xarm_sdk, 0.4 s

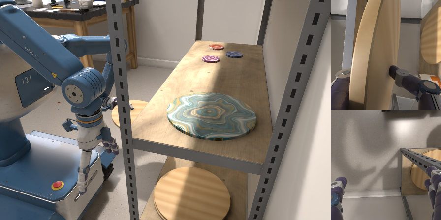R 546 -225 585, 0 0 -100, 0 100 0, 126, tips 0 -75 146, 12 74 147, -12 74 147. L 365 334 410, 94 -35 5, 5 -2 -100, 5, tips 0 12 143, 12 -11 147, -12 -11 147. Camera 853 -623 1041, -26 82 -51, 95 30 0
right.set_servo_cartesian([545.6, -224.9, 585.1, -180.0, -0.1, -180.0])
right.set_gripper_position(850)
right.move_thumb(0.0, -74.9, 145.6)
right.move_index(11.5, 73.6, 146.7)
right.move_middle(-11.5, 73.6, 146.7)
left.set_servo_cartesian([364.5, 333.8, 409.6, -87.1, 0.0, -110.3])
left.set_gripper_position(35)
left.move_thumb(0.0, 11.6, 143.4)
left.move_index(11.5, -10.7, 146.6)
left.move_middle(-11.5, -10.6, 146.8)

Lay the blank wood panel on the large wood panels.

right.set_servo_cartesian([545.4, -224.9, 585.2, -180.0, -0.1, -180.0])
left.set_servo_cartesian([427.2, 315.4, 348.3, -89.5, -0.2, -114.3])
left.set_gripper_position(0)
left.move_thumb(0.0, -12.8, 130.3)
left.move_index(11.5, 16.0, 130.8)
left.move_middle(-11.5, 17.1, 130.8)
